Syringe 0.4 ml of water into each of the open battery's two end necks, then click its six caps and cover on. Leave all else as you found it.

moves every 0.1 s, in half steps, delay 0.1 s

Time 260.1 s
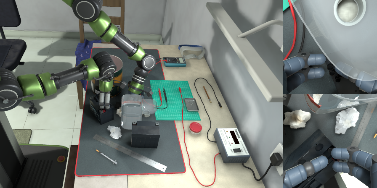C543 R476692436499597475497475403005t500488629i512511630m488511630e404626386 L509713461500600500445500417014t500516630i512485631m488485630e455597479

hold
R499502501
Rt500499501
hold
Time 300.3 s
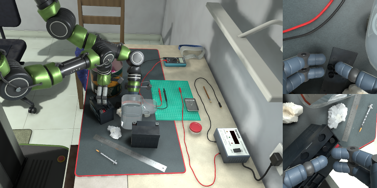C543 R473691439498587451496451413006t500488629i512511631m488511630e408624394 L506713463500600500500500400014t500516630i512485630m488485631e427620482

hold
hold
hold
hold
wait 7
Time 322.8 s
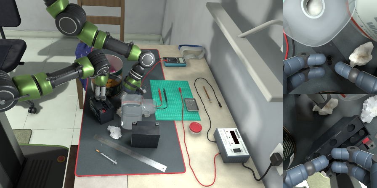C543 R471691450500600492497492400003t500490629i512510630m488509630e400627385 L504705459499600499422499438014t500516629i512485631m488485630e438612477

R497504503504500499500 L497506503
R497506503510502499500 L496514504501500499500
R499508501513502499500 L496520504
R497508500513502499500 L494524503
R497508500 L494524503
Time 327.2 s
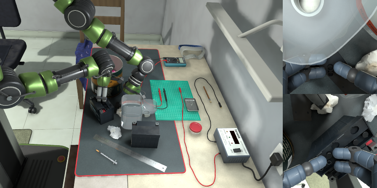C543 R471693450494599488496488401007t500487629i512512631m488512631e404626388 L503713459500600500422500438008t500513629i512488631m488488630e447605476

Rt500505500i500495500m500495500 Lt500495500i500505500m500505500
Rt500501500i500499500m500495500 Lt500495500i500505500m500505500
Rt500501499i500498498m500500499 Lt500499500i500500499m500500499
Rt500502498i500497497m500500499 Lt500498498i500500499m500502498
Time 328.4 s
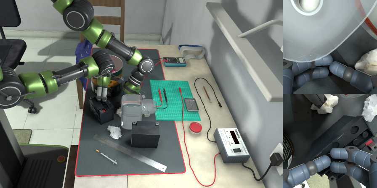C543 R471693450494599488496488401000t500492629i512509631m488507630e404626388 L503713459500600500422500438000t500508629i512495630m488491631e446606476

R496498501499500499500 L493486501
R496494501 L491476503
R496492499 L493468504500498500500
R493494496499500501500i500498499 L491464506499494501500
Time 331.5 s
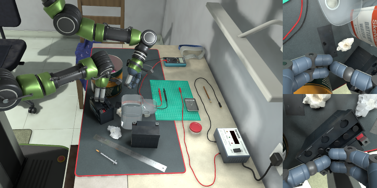C543 R469691447490599489497489401000t500491629i512508630m488508630e403627386 L502687463485598483455479413000t500508630i512495630m488492631e433616484

R503498514514502495500t500497500m500503500
R503500514513502496500i500501500
R501504510510500496500
R501508507
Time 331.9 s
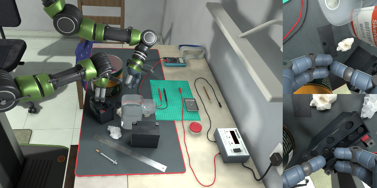C543 R470691449492600496496496400013t500485629i512514631m488514631e401627385 L502687463485598483455478413000t500508630i512495630m488492631e433616484

R499510504
R499510504
hold
hold
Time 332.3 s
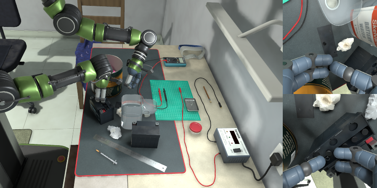C543 R470692449493600499496498400013t500485629i512514631m488514630e401627385 L502687463485598483455479413000t500508630i512495630m488492631e433616484

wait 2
R499502501
Rt500504500i500496500m500496500
Rt500505500i500495500m500495500
Ri500495500
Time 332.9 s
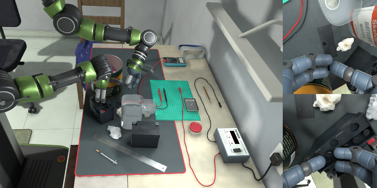C543 R470693450493600499496498400012t500485629i512514631m488514630e401627385 L502687463485598483455479413000t500508630i512495630m488492631e433616484

Rt500505500i500495500m500495500
Rt500505500i500495500m500495500
Rt500505500i500495500m500495500
Rt500501499i500499499m500500499
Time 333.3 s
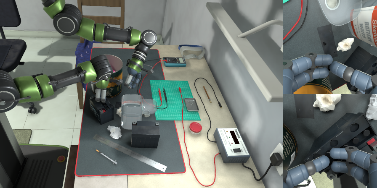C543 R470693450493600499496498400000t500491630i512509631m488508631e401627385 L502687463485598483455479413000t500508630i512495630m488492631e433616484

Rt500502497i500497497m500500499
hold
Rt500503499i500496498m500498500
hold
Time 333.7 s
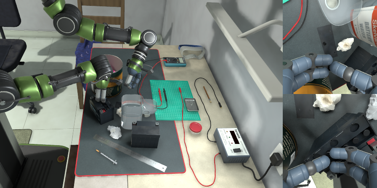C543 R470693450493600499496498400000t500491629i512509631m488506630e401627385 L502687463485598483455478413000t500508630i512495630m488492631e433616484

Rm500499500
hold
hold
R497496500
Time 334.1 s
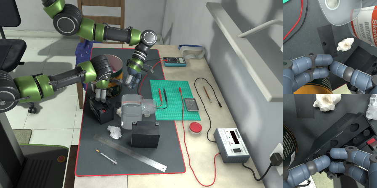C543 R470693450493600499496498400000t500492630i512509631m488505630e401627385 L502687463485598483455479413000t500508630i512495630m488492631e433616484

R497492500499500501500
R494492494
R493494490
R490498487
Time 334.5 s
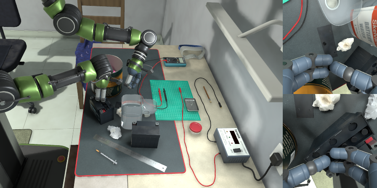C543 R470692449493600498496498400000t500492630i512509631m488505630e401627385 L502687463485598483455478413000t500508630i512495630m488492631e433616484

R489500486
R492502489
R493506493
hold
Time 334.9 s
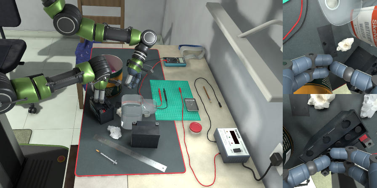C543 R469692447493600498496498400000t500492630i512509631m488505630e400628383 L502687463485598483455479413000t500508630i512495630m488492631e433616484

hold
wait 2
R500500503
R500502503500498500500
hold
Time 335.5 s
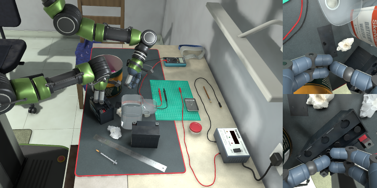C543 R469692446493600498496498400000t500492630i512509632m488505630e399628383 L502687463485598483455478413000t500508630i512495630m488492631e433616484

R500502503
R499502501
hold
hold
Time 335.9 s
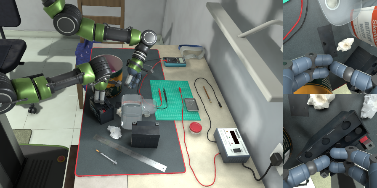C543 R469693447493600498497498400000t500492630i512509632m488505630e400628383 L502687463485598483455478413000t500508630i512495630m488492631e433616484

hold
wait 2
R497502503i500496498
Rt500501499i500499499
Rt500499500i500501500m500501500
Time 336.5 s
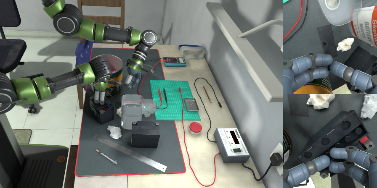C543 R469693447493600498497498400000t500492630i512509632m488505630e400628383 L502687463485598483455478413000t500508630i512495630m488492631e433616484

Rt500497500i500502500m500503500
R499500501t500496500i500504500m500504500
Ri500502500m500504501
Rm500503501
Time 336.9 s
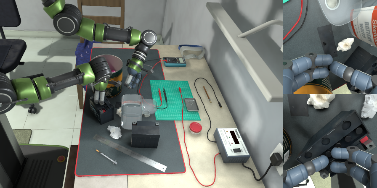C543 R469693447493600498497498400004t500489630i512511632m488508630e400628383 L502687463485598483455479413000t500508630i512495630m488492631e433616484

Ri500499499
Rm500502500
hold
Rm500501500
R499498501
hold
R499494501
R499494501
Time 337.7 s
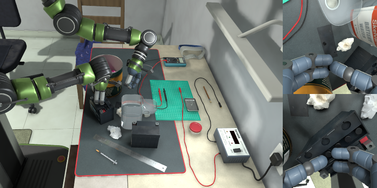C543 R469693447493600498497498400006t500488630i512511631m488511630e400628383 L502687463485598483455479413000t500508630i512495630m488492631e433616484

R499492501
R499494499
R499494499
hold
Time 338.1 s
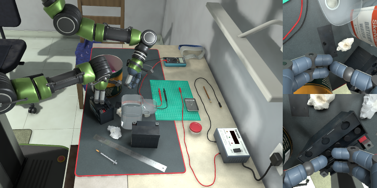C543 R469692446493600498497498400006t500488630i512511631m488511630e400628383 L502687463485598483455479413000t500508630i512495630m488492631e433616484

R497498503
hold
hold
hold
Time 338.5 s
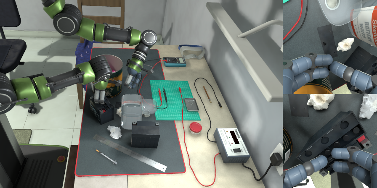C543 R469691446493600498497498400006t500488630i512511631m488511630e400628383 L502687463485598483455479413000t500508630i512495630m488492631e433616484

R500500500486500497500
R501498496470500495500
R503496494458500494500
R504496496453500492500
R504494496452498494500
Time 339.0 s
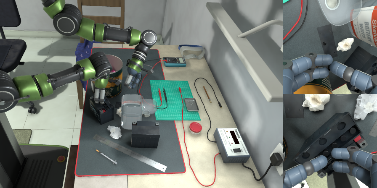C543 R470691445494599487497486401006t500488630i512511631m488511630e401627385 L502687463485598483455479413000t500508630i512495630m488492631e433616484

R504494496453498492500
R501496496465500495500
R500500497480500497500
R499502499
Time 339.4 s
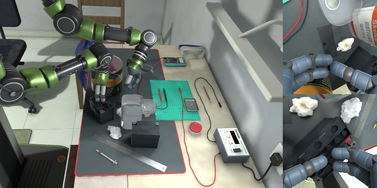C543 R471691444498593463497463407006t500488630i512511631m488511630e405625392 L502687463485598483455479413000t500508630i512495630m488492631e433616484

R499504501 L497498500
R499504501
R499504501
R497504500
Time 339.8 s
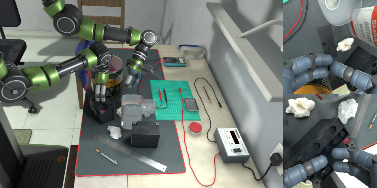C543 R471691443498592460496460409006t500488630i512511631m488511630e406625393 L502687463485598483455479413000t500508630i512495630m488492631e433616484

hold
R496502499
hold
R496502499
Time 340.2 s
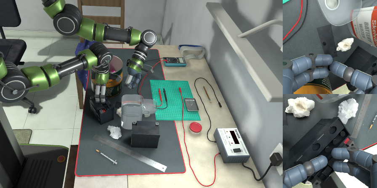C543 R471692443498592460496460409006t500488630i512511631m488511630e406625393 L502687463485598483455478413000t500508630i512495630m488492631e433616484

hold
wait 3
R499500504
hold
R499504504499500499500
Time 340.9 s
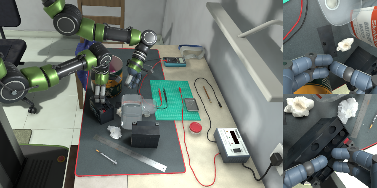C543 R470692443498592460496460409006t500488630i512511631m488511630e405625392 L502686463485598483455478413000t500508630i512495630m488492631e433616484

R497506503
R497508503
R497510503
R497510503
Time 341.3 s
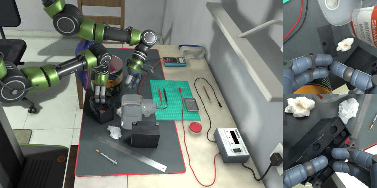C543 R471692443499591460496460409006t500488629i512511631m488511630e406625393 L502686463485598483455479413000t500508630i512495630m488492631e433616484

hold
hold
Rt500497502
hold
Rt500496503
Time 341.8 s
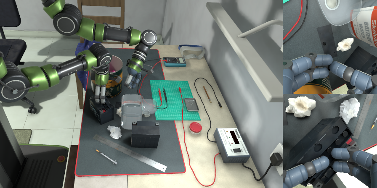C543 R471693444499591460496460409004t500490628i512511631m488511630e406625393 L502686463485598483455479413000t500508630i512495630m488492631e433616484

Rt500495503
R497502500t500495504
R497490500t500494504 L496498501497496503500
R497476500t500490504i500504500m500504500 L493498501494490506500
R500468503503500503500t500489503 L490496501490480513500
R504462507507498507500t500494500 L484494501486474517500
R511462509517498514500t500501498 L483492500484468521500
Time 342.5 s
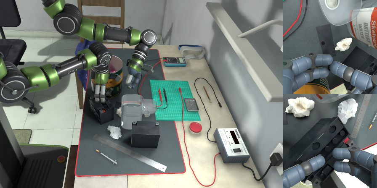C543 R471691443499592460496460409014t500482632i512513631m488513630e406625393 L502686463484597480459475412000t500508630i512495630m488492631e433616485

R517464512527498519500t500504498 L482490498481464524500
R522466512535500525500 L483488500480464525500
R525464515538500527500 L483486500477464525500
R527464516541500528500 L484484501477464525500
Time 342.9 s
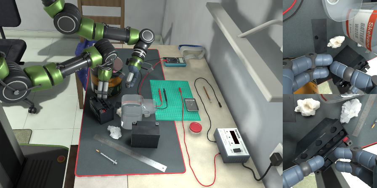C543 R473685445491595471500471404015t500483630i512515631m488515630e409624392 L499685462477592468479463409000t500508630i512495630m488492631e432617487

R528464517542502526500 L486482500477466525500
R527464516543504525500 L489478500477466528500
R527464516545506523500 L490476501475468529500
R525464515545508521500 L493474504474468528500
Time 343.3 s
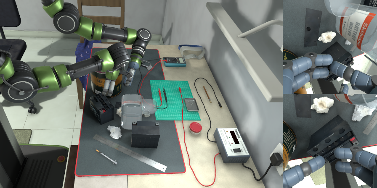C543 R477679448476597493502493400014t500484630i512515631m488515630e415622391 L497682461472583452503451413000t500508630i512495630m488492631e430617490

R524466516545510521500 L493470504474468528500
R524466516545512521500 L494468508474470528500
R524466516546514519500 L494466508471470528500
R525466515545514518500 L497466511471470528500
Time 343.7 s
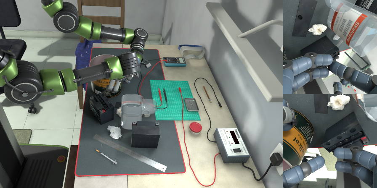C543 R481674451465592518497518402014t500484630i512515631m488515630e420621389 L497677461470571436526442423000t500508630i512495630m488492631e429618493

R525466515544516516500 L497464511470472529500
R524468516544518516500 L498462516470474529500
R522470515545520515500 L500460517468474528500
R522470515544522513500 L501458521468474528500
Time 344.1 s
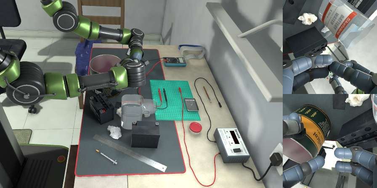C543 R485668454459581542486540409014t500484630i512515631m488515630e423620386 L497671463471555421546436439000t500508630i512495630m488492631e427618495

R521470516544522513500 L501456524467476526500
R521470516542524512500 L502456528466476528500
R521470516542526512500 L504454530464478526500
R520470514541528513500 L504456533464480526500
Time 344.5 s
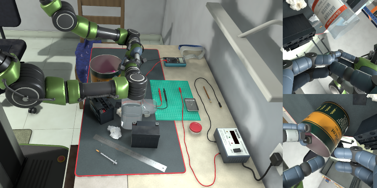C543 R489663457460565565472559424014t500484630i512515631m488515630e424620384 L497664466476536410563435457000t500508630i512495630m488492631e425619497

R520470514539528512500 L505456534466480522500
R518470516539528512500 L502464528471484519500
R520470517538530511500 L501472524477488514500
R517472517538532511500 L500482514
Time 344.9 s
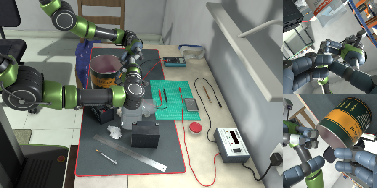C543 R493658459467546582458571444014t500484630i512515631m488515630e422621382 L499657470483515403575438477000t500508630i512495630m488492631e423620499

R517474517538532511500 L498490507493496504500
R514476517535530510500 L499496504
R511480520531528509500
R505488531521520507500
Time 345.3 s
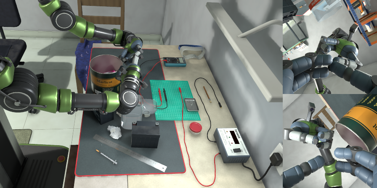C543 R496653462480526594446578467014t500484630i512515631m488515630e418622382 L499655472485509401578440483000t500508630i512495630m488492631e423620499

R502494540
R498498535
hold
R497500511
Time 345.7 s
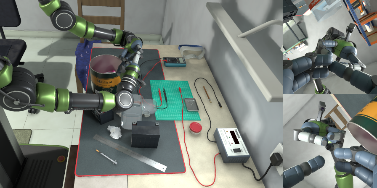C543 R497652467487516598441578479014t500484630i512515631m488515630e417623383 L499655472485509401578440483000t500508630i512495630m488492631e423620500

L496498501
hold
hold
hold
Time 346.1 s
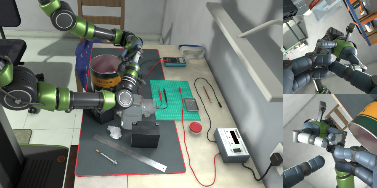C543 R497652468487516598441578479014t500484630i512515631m488515630e417623384 L499655472485509401578440483000t500508630i512495630m488492631e423620499

hold
R498500507496496501500
R500500511494490503500
R498502516491488503500
R498502518491488503500
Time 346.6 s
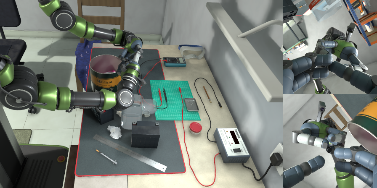C543 R497652469486518597441577477014t500484630i512515631m488515630e419622384 L499655472485509401578440483000t500508630i512495630m488492631e423620499

R495504521494492503500
R494504523
R494504520
R494500517
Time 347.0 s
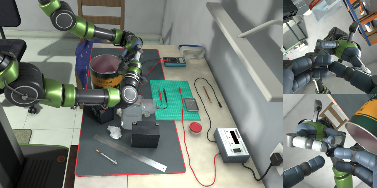C543 R497653472480520596441576472014t500484630i512515631m488515630e422620386 L499655472485509401578440483000t500508630i512495630m488492631e423620499

hold
hold
hold
hold
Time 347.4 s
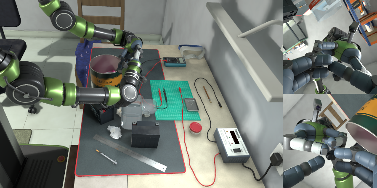C543 R497653473480520596441576472014t500484630i512515631m488515630e422620387 L499655472485509401578440483000t500508630i512495630m488492631e423620499

hold
hold
R496500501
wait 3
R497498503t500505500i500496500m500496500
Ri500495500m500495500
Rt500505500i500495500
Rt500502499i500498499m500499500
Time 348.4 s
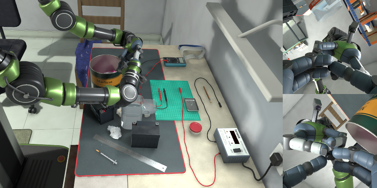C543 R497653474480520596441576472007t500488630i512512631m488511631e422620387 L499655472485509401578440483000t500508630i512495630m488492631e423620499

Rm500500499
Rt500503499i500498499m500499500
hold
Rt500502499
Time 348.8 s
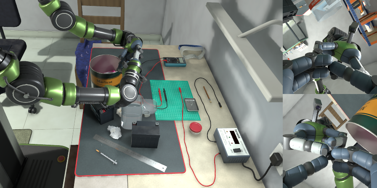C543 R497653474480520596441576472005t500489629i512511630m488510630e422620387 L499655472485509401578440483000t500508630i512495630m488492631e423620499

hold
Ri500497499m500499499
hold
hold
Lt500499500m500502499
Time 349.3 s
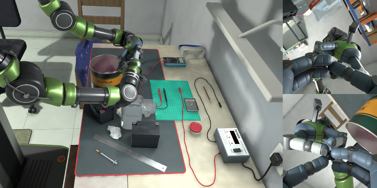C543 R497653474480520596441576472003t500489629i512510631m488509630e422620387 L499655472485509401578440483000t500508630i512495630m488492631e423620499

Lt500500501m500501500
Lt500502500i500498500m500498500
Lt500503499i500497500m500497500
Lt500504499i500495500m500495500
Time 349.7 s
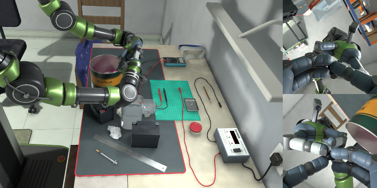C543 R497653474480520596441576472003t500489629i512510630m488509630e422620387 L499655472485509401578440483000t500509630i512494630m488491631e423620499

Lt500506500i500492501m500494500
Lt500505500
Li500495500
Li500497500
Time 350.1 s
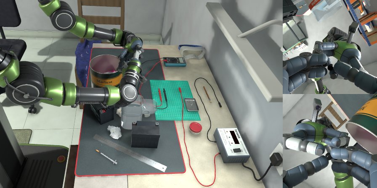C543 R497653474480520596441576472003t500489629i512510630m488509630e422620387 L499655472485509401578440483012t500515630i512487631m488486631e423620499

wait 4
L497500506
L500500511
L501500518
L504500527
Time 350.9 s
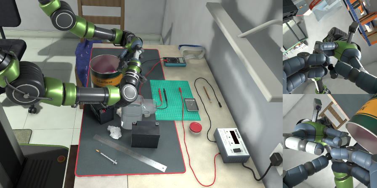C543 R497653474480520596441576472003t500489629i512510630m488509630e422620387 L499655472485509401578440483014t500516629i512485631m488485631e423620500

L504498533
L504498533
hold
hold
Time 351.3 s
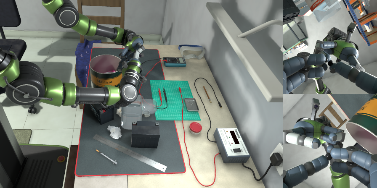C543 R497653474480520596441576472003t500489629i512510630m488509630e422620387 L500655477485509401578440483014t500516629i512485631m488485631e426617503

hold
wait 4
L496496501
hold
hold
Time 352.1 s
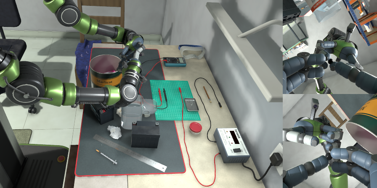C543 R497653474480520596441576472003t500489629i512510630m488509630e422620387 L501655478485509401578440483014t500516629i512485631m488485631e427617504

hold
hold
R489504503494496497500 L497504500506502500500
R480510503489492494500 L497510497513504499500
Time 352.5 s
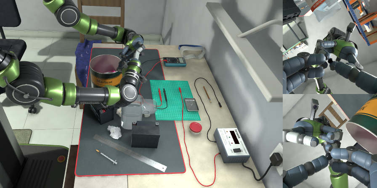C543 R497653474480520596441576471003t500489629i512510630m488509630e422620387 L500655478485509401578440483014t500516629i512485631m488485631e427617503

R469518502482484490500 L499518493523508498500
R460524502475478485500 L499526487531512495500
R453530498468474484500 L500530486538514494500
R451534495462472481500 L502534484543516492500
